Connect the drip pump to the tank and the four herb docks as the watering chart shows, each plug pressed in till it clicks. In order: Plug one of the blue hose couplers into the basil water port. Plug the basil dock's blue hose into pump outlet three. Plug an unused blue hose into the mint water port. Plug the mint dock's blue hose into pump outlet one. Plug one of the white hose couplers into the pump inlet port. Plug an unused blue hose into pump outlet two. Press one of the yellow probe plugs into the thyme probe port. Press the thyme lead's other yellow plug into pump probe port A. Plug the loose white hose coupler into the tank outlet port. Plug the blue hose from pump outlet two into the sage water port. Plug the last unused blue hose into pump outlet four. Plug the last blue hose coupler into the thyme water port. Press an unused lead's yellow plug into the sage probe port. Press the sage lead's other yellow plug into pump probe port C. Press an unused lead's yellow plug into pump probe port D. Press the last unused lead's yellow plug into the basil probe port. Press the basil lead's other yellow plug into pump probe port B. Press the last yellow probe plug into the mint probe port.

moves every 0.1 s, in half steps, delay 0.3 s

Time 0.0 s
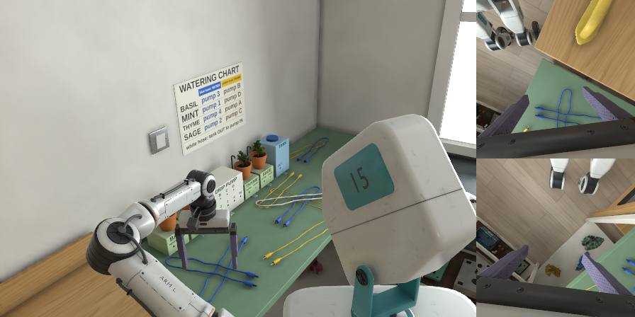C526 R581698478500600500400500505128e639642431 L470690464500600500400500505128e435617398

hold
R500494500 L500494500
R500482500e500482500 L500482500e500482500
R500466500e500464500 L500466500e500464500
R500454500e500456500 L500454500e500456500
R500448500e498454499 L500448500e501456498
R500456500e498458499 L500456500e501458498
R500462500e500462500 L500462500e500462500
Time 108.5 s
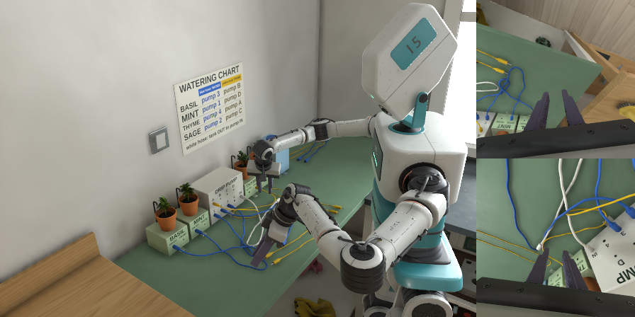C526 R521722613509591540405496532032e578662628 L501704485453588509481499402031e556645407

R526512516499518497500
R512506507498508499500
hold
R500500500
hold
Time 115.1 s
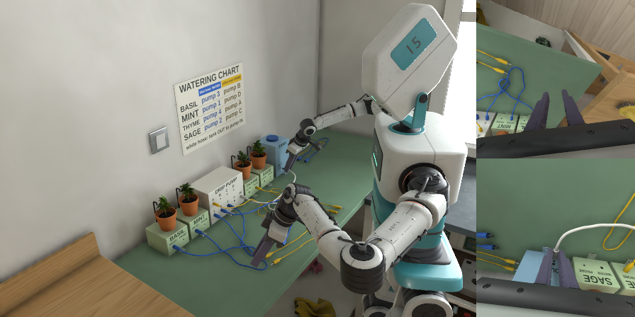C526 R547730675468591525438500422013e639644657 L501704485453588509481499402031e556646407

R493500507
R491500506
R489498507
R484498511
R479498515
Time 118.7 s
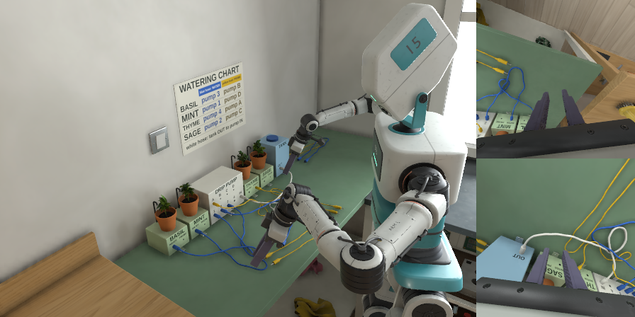C526 R543720650464592513469501405031e640643657 L501704485453588509481499402031e556646407

R487496410498464499500
R486496412500464500500
R489500411500464500500
R488500413499464502500
R488504413499464502500
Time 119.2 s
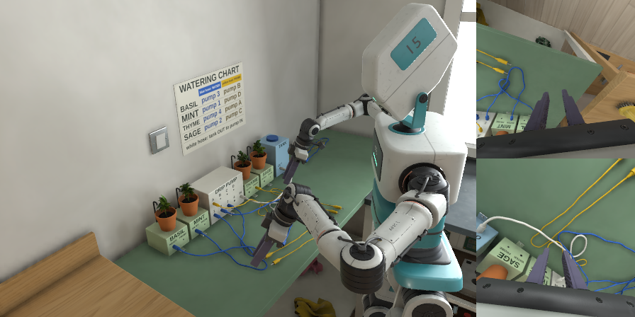C526 R539718625461592499504500400031e634646657 L501704485453588509481499402031e556646407

R488508413499464502500
R489510411500464500500
R489512411498464499500
R486512412497464501500e443520481
R488514413499464502500e441518478
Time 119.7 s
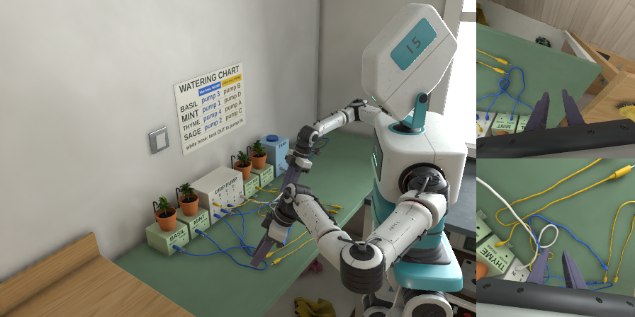C526 R536720600463592485538501408031e622651655 L501704485453588509481499402031e556646407

R488514413499464502500
R488512413500464500500
R488512413500464500500
R488514413499464502500
R490512414497464501500
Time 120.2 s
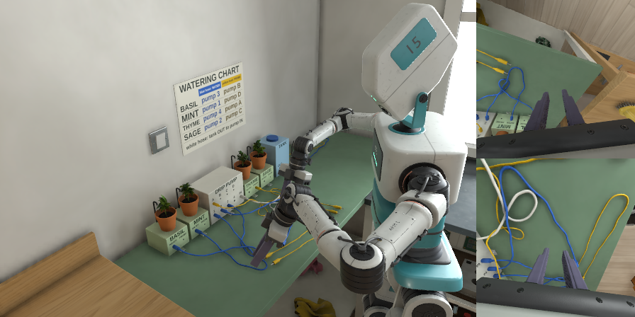C526 R532724573472592472571500429031e602659647 L501704485453588508481499402031e556646407

R491510424497468501500
R490510435499474502500
R493506454500482500500
R497504470500488500500e478498482
R498502487
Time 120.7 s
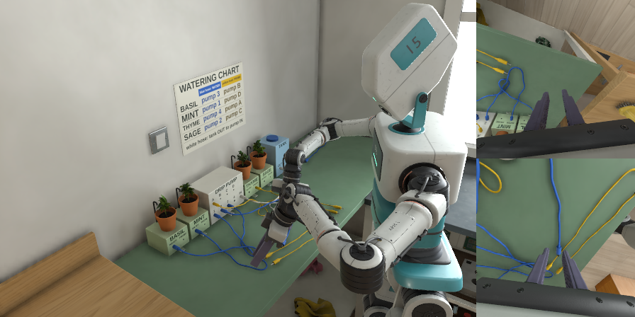C526 R530727551482591464589500455031e587665635 L501704485453588508481499402031e556646407

hold
hold
R500500500
R500502500
R500516500
R500530500
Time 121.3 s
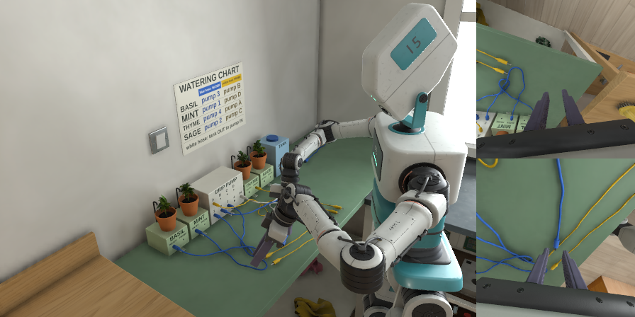C526 R529728547484591463592500460031e584665633 L501704485453588509481499402031e556646407

R500536500
R500536500500498500500
R500530500
R500522500
R500512500
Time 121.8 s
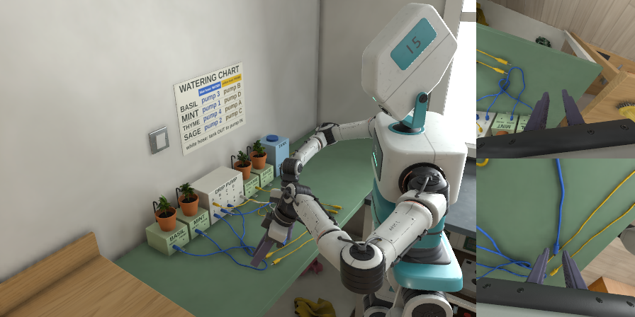C526 R529735547484591463592500461031e585668632 L501704485453588509481499402031e556646407

hold
hold
R500500500500500500469
hold
hold
hold
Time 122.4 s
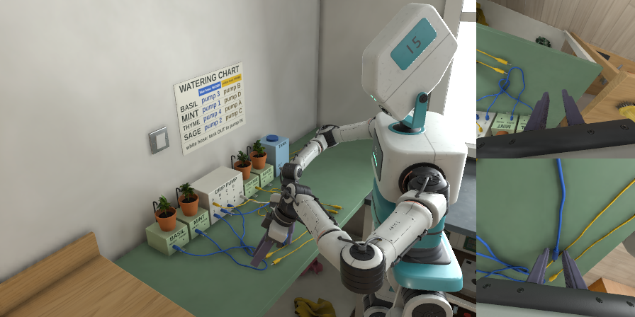C526 R529738547484591463592500461031e585669631 L501704485453588509481499402031e556646407

hold
hold
hold
hold
R499492502
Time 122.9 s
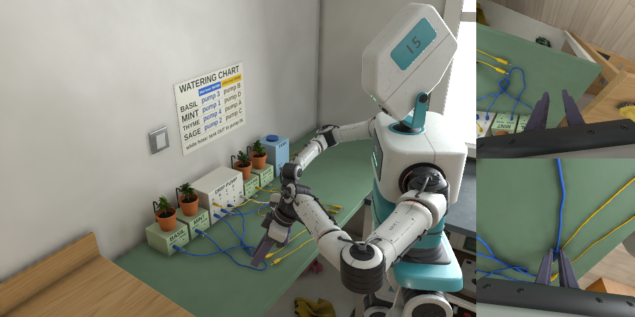C526 R529738547484591463592500461013e585669631 L501704485453588509481499402031e556646407

R500482504500504500500
R500470519500512500500
R501464536500520500500
R503468560500532500500
R502474581500542500500
R502478595500550500500
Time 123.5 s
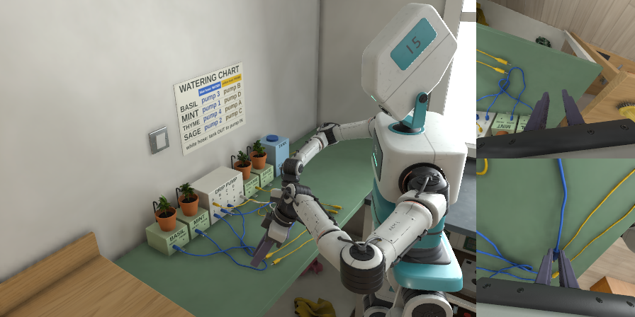C526 R529733550481591464589500455013e586668633 L501704485453588509481499402031e556646407

R503484603500556500500
R501486604500558500500e559474538
R503486605501558498500
R502488607501556498500
R502494607500556500500
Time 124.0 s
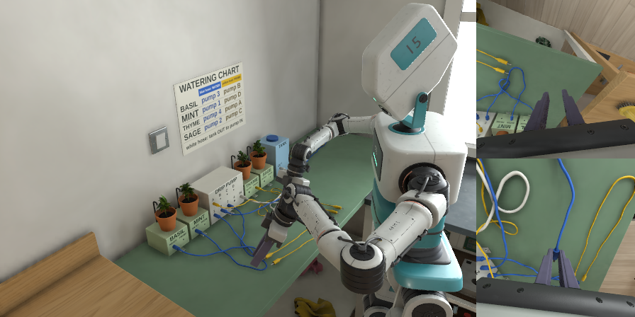C526 R530726577465591478555500416013e604661648 L501704485453588509481499402031e556646407

R502500607500558500500
R501504609501558498500
R503510610501558498500
R503512610502560501500
R504512608502560501500
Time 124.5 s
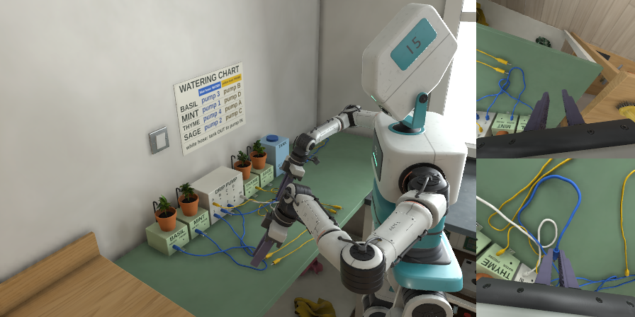C526 R530725608460592499502500400013e617656653 L501704485453588509481499402031e556646407

R503512605500556500500e510490504
R496514598500548500500
R489516587500540500500
R482516567503528499500
R481516547503516499500
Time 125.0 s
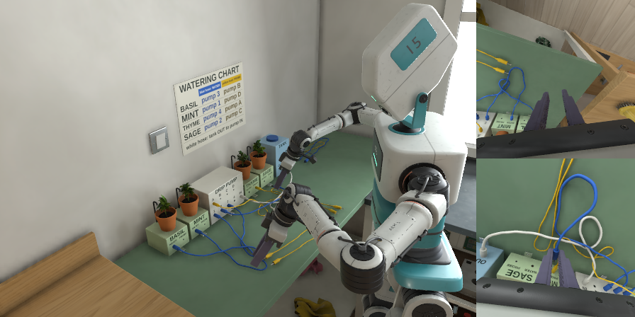C526 R530729637465592520450499413013e621654654 L501704485453588509481499402031e556646407

R483512527
R487508513500502500500
R492504505
hold
hold
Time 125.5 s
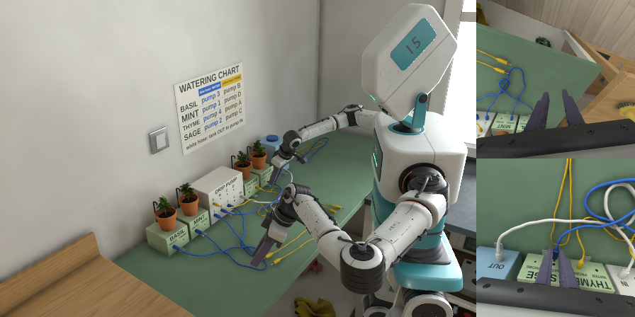C526 R526732649469592525438500422013e618656653 L501704485453588509481499402031e556646407

hold
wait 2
R495500504
R490502505501500503500
R490502505
R492500505
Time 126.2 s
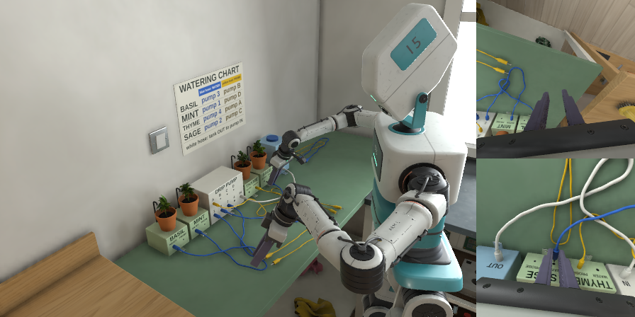C526 R525732649469592525437500422013e617657653 L501704485453588509481499402031e556646407

R491498506
R490500508
R489500510
R485498512
R481498516
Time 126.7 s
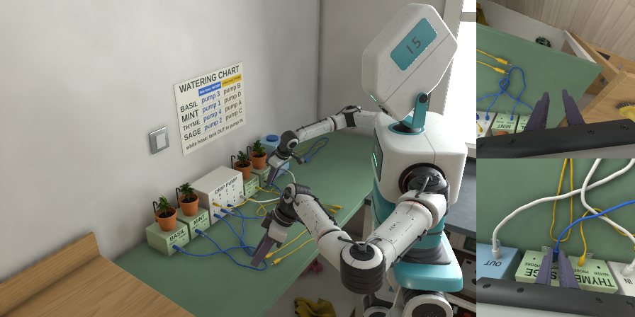C526 R523733651468591526437500422013e616658652 L501704485453588509481499402031e556646407

R478498517
R477498519
R474496519
R476496520
R483498513
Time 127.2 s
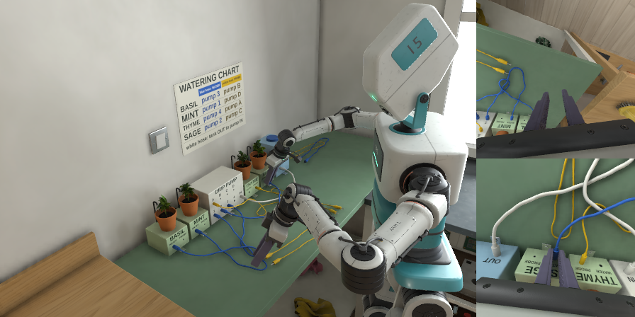C526 R521733652470592524437500422013e613658652 L502704484453588509481499402031e556646407

R491498506
R501500498
R502500497
hold
hold
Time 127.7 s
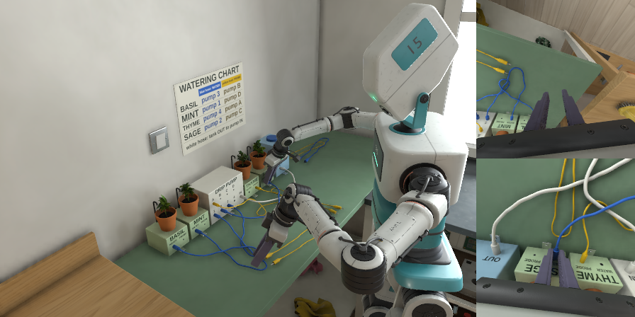C526 R520733653469592525437500422013e614658652 L501704485453588509481499402031e556646407

R501500498500498500518
hold
hold
hold
hold
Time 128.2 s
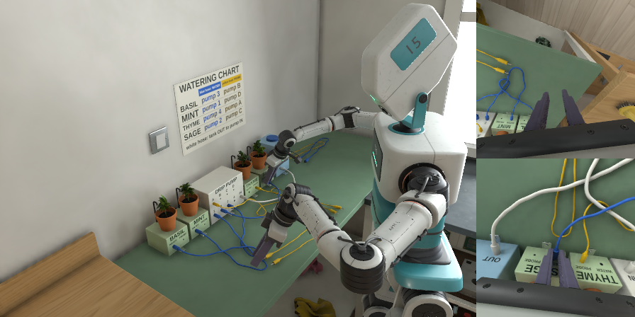C526 R520733653467591526438500422015e615658652 L501704485453588509481499402031e556646407

R500500500
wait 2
R505492496 L500494500
R509480494 L500488500
R517466492500498500500 L500476500
R528458493499494497497 L500466500
R538452503499486497500 L500458500
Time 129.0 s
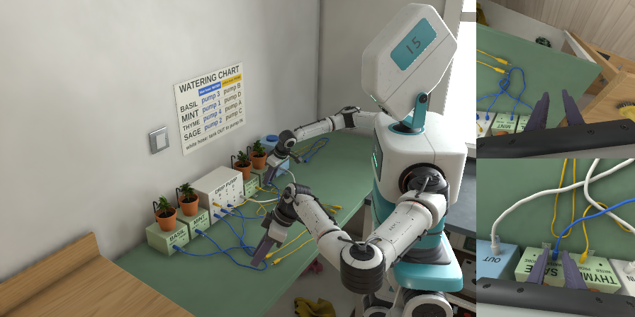C526 R521731652467591526438500422031e616657653 L501703485454588509481499402031e556645407

R546448509499478497500 L500454500
R552450518500472496500 L500450500
R554456526502466497496 L500452500
R553458533502464497500 L499452502
R552460534500466496500 L500452500
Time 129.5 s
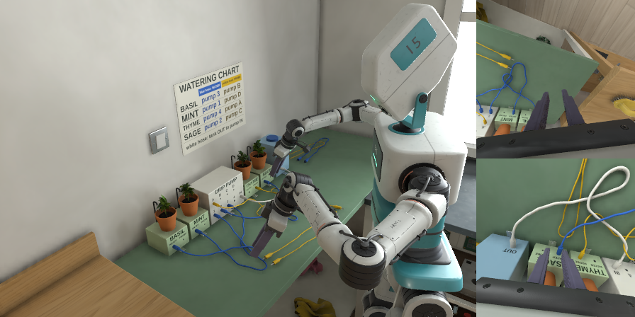C526 R531719653466591522449501414028e629649656 L501692485453588509480499402031e555641408

R550462538500466496500 L500456500
R550466545502466497500 L500464500e497480505
R548470551502466497500 L500476500e500484500
R546474554502464497500 L500484500
R545476556504464498500
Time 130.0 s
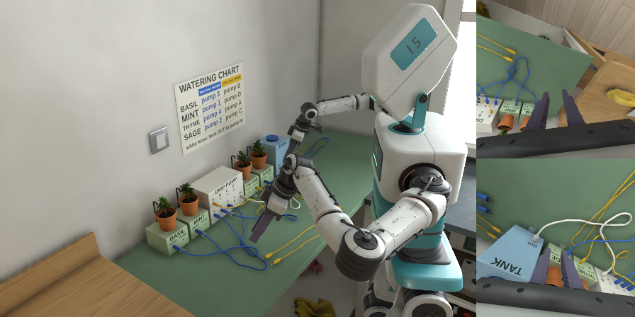C526 R546707662463592511480504402024e647638656 L501679485454588509480499402031e554636409

R544476558504464498500
R546476559504466498500
R545476556504466498500
R544476558504464498500
R543478560506464499500
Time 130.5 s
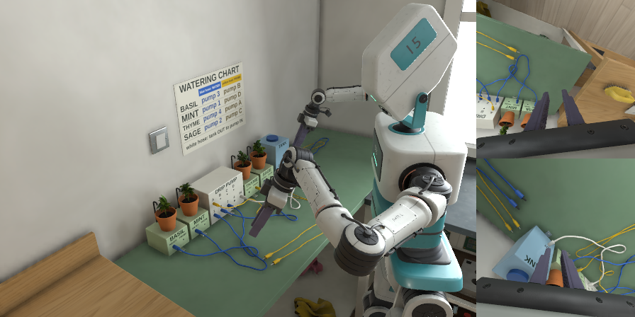C526 R558700676463593502511506401024e655634654 L501676485453588509481499402031e554635409

R537486563506466499500
R532492567504466498500
R527498571503464499500
R523504573506466499500
R520506566507470500500
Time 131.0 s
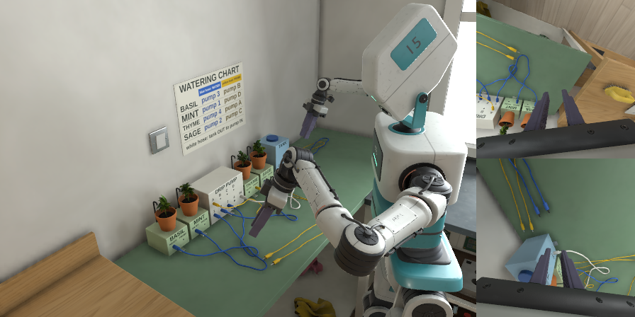C526 R570694695465593492546509412024e652635655 L501677485453588509481499402031e554635409

R515506556506474499500
R510504541504482498500
R506504525504488498500
hold
hold
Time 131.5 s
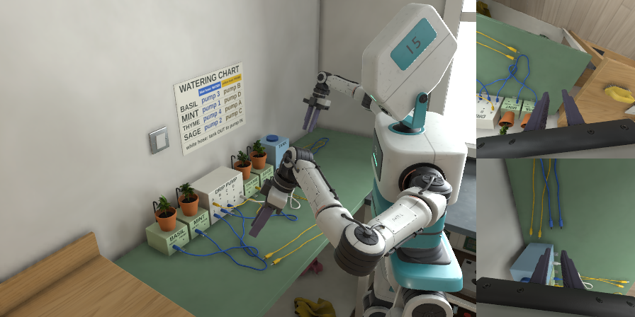C526 R576695712468593484569512429024e630642657 L501677485453588509481499402031e554635409

hold
R499500502500500500500
hold
hold
hold
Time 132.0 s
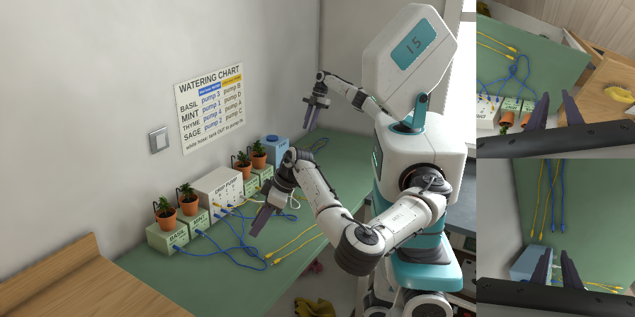C526 R577695714469594484572512432024e627641657 L501677485453588509481499402031e554635409

R502508501e506502501 L500506500e500508500
R502520501e506516501 L500520500e500520500
R500532500e503532499 L500534500e500534500
R498544499e502542501 L498544499e501542498
R498554499e503546499 L498552499e501546498
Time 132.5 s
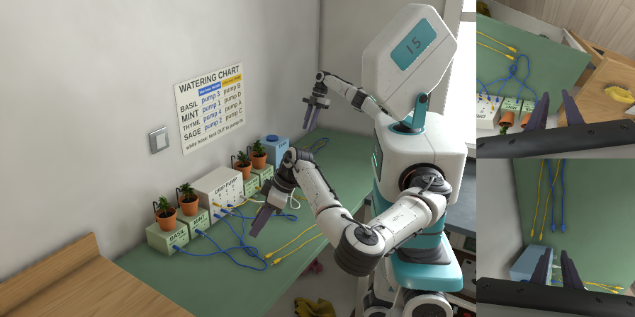C526 R577696714469594484572512432024e627641657 L501677485453588509481499402031e554636409

R500548500e502544501 L500548500e501544498
R500542500e500542500 L502542501e500542500
R500540500e500542500 L502540501e500542500
R500542500e500542500 L500542500e500542500
R500542500e500542500 L500542500e500542500
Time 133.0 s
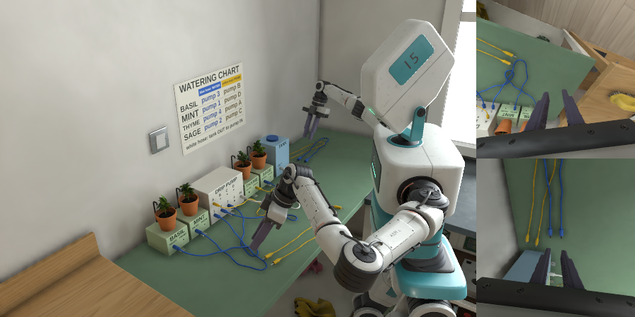C526 R577709714469594484572512432024e628655657 L501691485453588509481499402031e554649409

R500542500e500542500 L500542500e500542500
R500542500e500544500 L500542500e500542500
R500542500e500544500 L500542500e500542500
R500536500e500540500 L500534500e499540502
R500522500e498530499 L500522500e499530502
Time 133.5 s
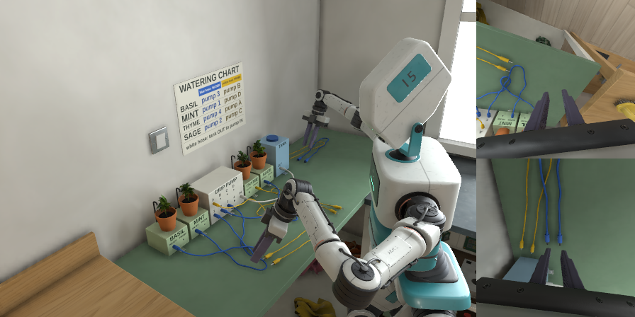C526 R577720714469594484572512432024e628664657 L501701485453588509481499402031e554659409

hold
hold
hold
hold
hold
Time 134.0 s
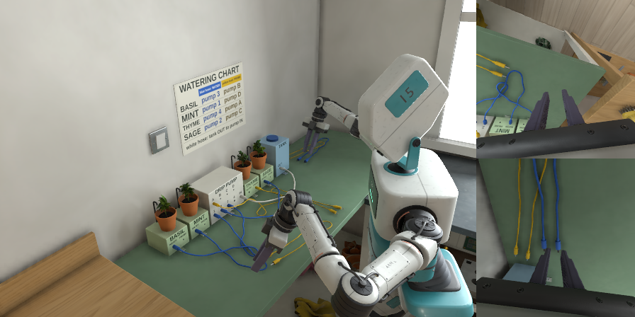C526 R577727714469594484572512432024e627673657 L501709485453588509481499402031e554668409

R499516502500500500505
R497532501500498500500
R497542501
R499540502
R502532501
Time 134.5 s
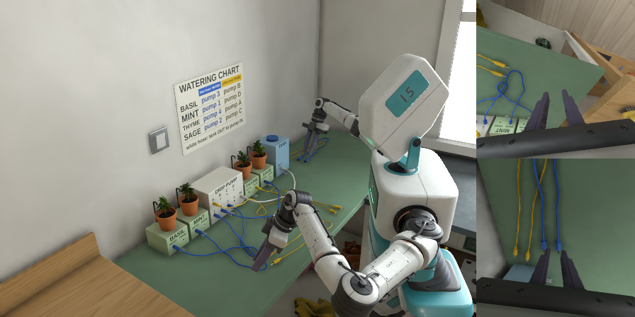C526 R576731715469594484573512432024e627674657 L501709485453588509481499402031e554668409

R502524501
hold
R500502500
R500502500500500500471
hold
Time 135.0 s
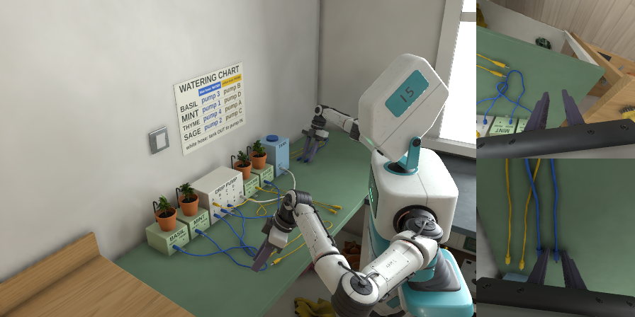C526 R576738715469594484573512432029e627677656 L501709485453588509481499402031e554668409

hold
hold
hold
hold
hold
hold
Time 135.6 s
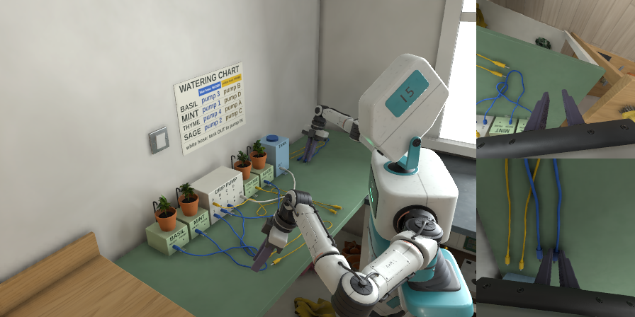C526 R576739715469594484573512432013e627677656 L501709485453588509481499402031e554668409

R500492500
R499480497
R501470484500504500500
R500464469500510500500
R502466452500514500500
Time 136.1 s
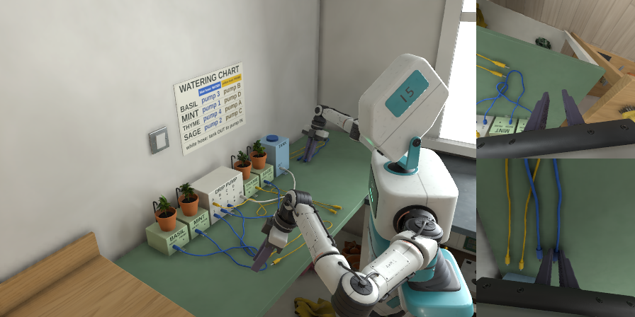C526 R576737715469594484573512432013e627676657 L501709485453588509481499402031e554668409

R501472437497516501500
R502476424496520500500
R502480409496526500500
R503482401496528500500
R504482399496526500500
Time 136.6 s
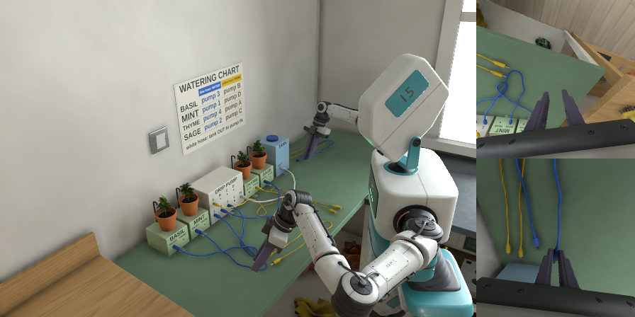C526 R577729703469594488564512424013e651668655 L501709485453588509481499402031e554668409

R498484405496526500500
R486486412496528500500
R468488419496528500500
R449492426496528500500
R436496432496526500500
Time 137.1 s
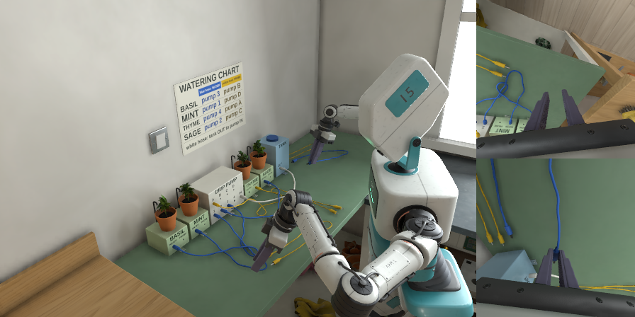C526 R577724676467594495542510410013e668658648 L501709485453588509481499402031e554668409

R426498438497526501500
R421498442496528502500
R421498442496528502500
R421498442497528501500
R419498441497528501500e389568516
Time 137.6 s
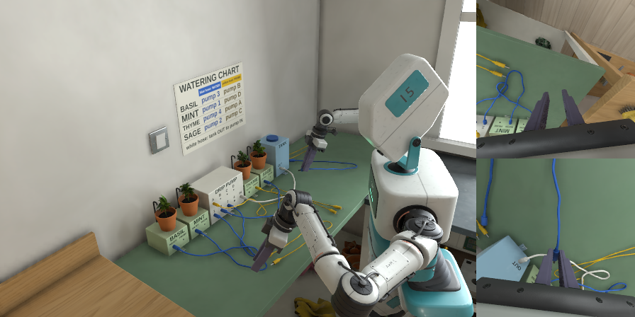C526 R563723658467594501519508402013e660661652 L501709485453588508481499402031e554668409

R419498441497528501500e385558504
R421498442497528501500e385552492
R421498442499528502500e381542480
R421500442499528502500
R421498442499528502500
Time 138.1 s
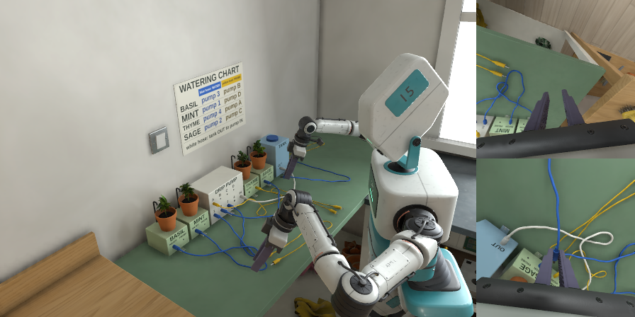C526 R538722640468594507490504401013e625680656 L501709485453588508481499402031e554667409

R421498442497528501500
R419498441498528503500
R420498439498526503500
R424500441499526502500
R424500444499526502500
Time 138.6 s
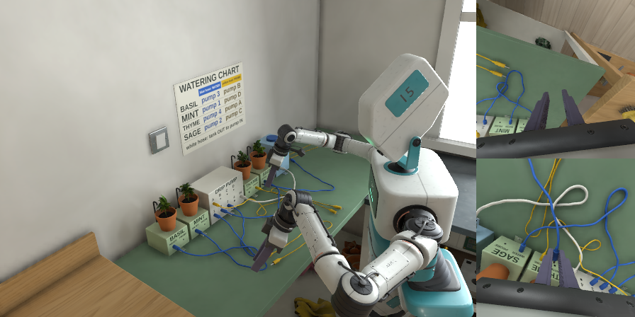C526 R516722623471595514463502407013e594687644 L501709485453588508481499402031e554668409

R429508451498524503500
R443518463498518503500
R461528476500512504500
R476534490501506503500
R487534499
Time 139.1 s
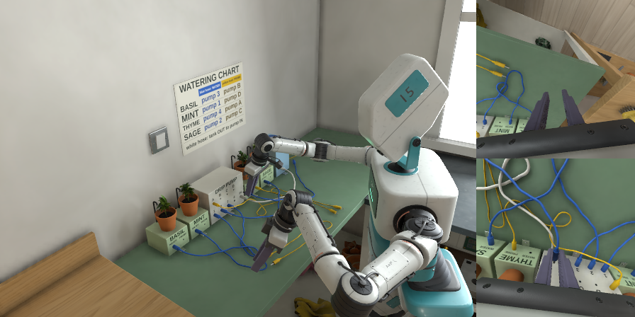C526 R496723608475595519441501419013e574686626 L501709485453588508481499402031e554668409

R494524501
R499514502
hold
hold
R500500500
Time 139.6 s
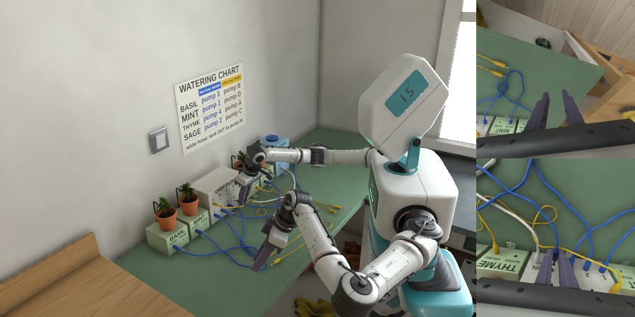C526 R491730606474594521438500422013e573689623 L501709485453588509481499402031e554668409

hold
R500500500500502500500
R496500502
R491500506500502500500
R486500510
R484500511
R484500511
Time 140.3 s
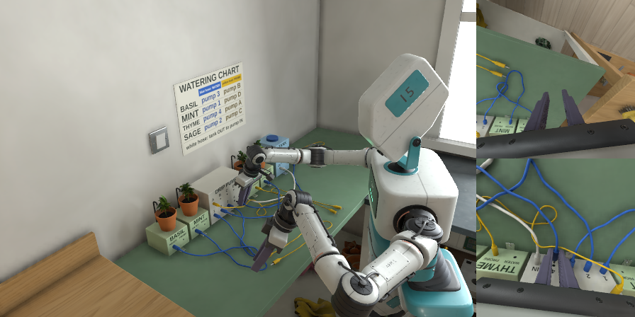C526 R490731606474594521437500422013e572688623 L501709485453588509481499402031e554668409

R484500514
R481500516
R480500518
R477500519
R478500517
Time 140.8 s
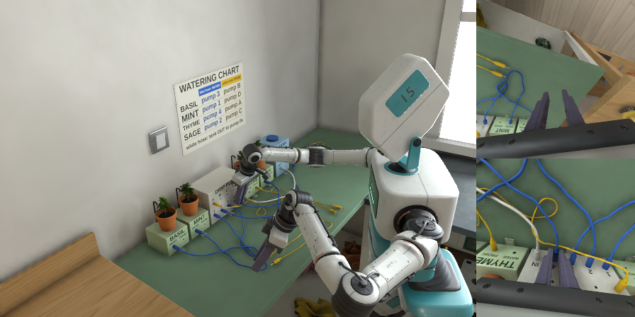C526 R487730609476595520437500422013e570687621 L501709485453588509481499402031e554668409

hold
R483500513
R492500505
R501500498
R502500497
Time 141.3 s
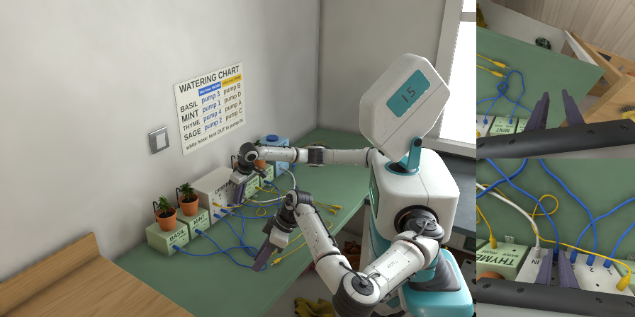C526 R486730609478595519437501422013e569686620 L502709484453588509481499402031e554668409

hold
R501500498
hold
R501500498500500500518
hold
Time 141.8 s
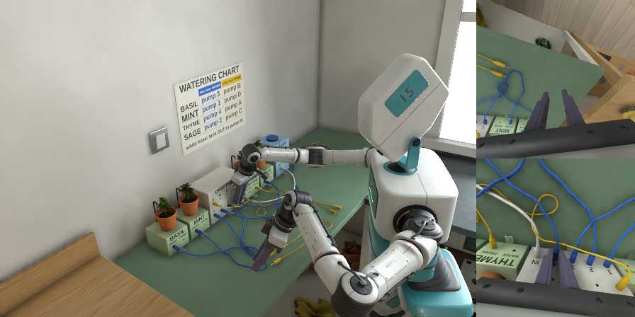C526 R486730609474594521437500422013e571687621 L501709485453588509481499402031e554668409

hold
hold
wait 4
R505492496
R510482495e505486510
R518468497e509486515
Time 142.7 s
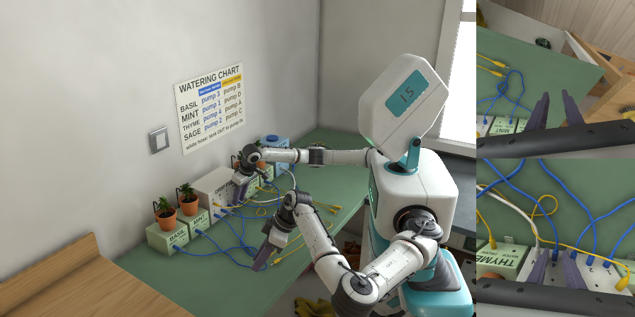C526 R486730609474594521437500422031e571687621 L501709485453588509481499402031e554668409

R526458504502504501497e511490516 L500500500
R538454519502508501500e518486528
R548452537502510501500e526486537
R552456556502514501500e537482546
R556464570502518501494e548470555
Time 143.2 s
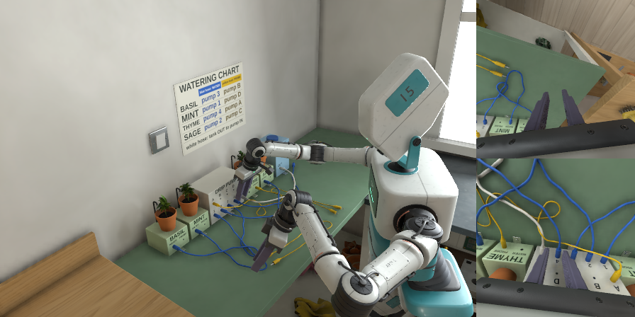C526 R493721610474594523435500424031e574684626 L501709485453588509481499402031e554667409

R559472576503518502500e556464558
R559480579503518502500e561470554
R559488579503518502500e562484548
R559498579503516502500e565498543
R561502580502516501500e564502537
